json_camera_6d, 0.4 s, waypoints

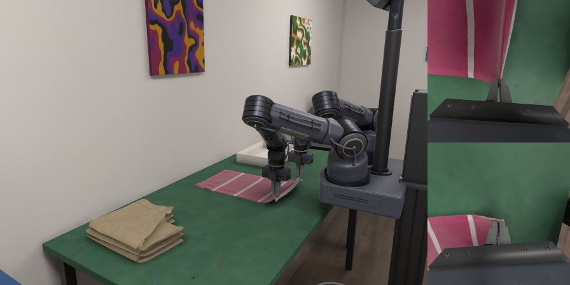R 422 164 1623, 3 97 24, 83 11 -55, 4. L 265 220 1414, 3 97 24, 82 11 -55, 4. Base. Camera 1416, -2 -97 -24
{"right": {"position": [0.422, 0.164, 1.623], "rotation": [0.562, -0.216, 0.798, 0.826, 0.107, -0.553], "gripper": 0.004}, "left": {"position": [0.265, 0.220, 1.414], "rotation": [0.564, -0.213, 0.798, 0.825, 0.110, -0.555], "gripper": 0.004}, "base": [0.000, 0.000, 0.000]}

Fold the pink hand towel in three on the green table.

{"right": {"position": [0.404, 0.135, 1.629], "rotation": [0.565, -0.218, 0.796, 0.822, 0.065, -0.565], "gripper": 0.004}, "left": {"position": [0.247, 0.193, 1.419], "rotation": [0.564, -0.208, 0.799, 0.823, 0.070, -0.563], "gripper": 0.004}, "base": [0.000, 0.000, 0.000]}
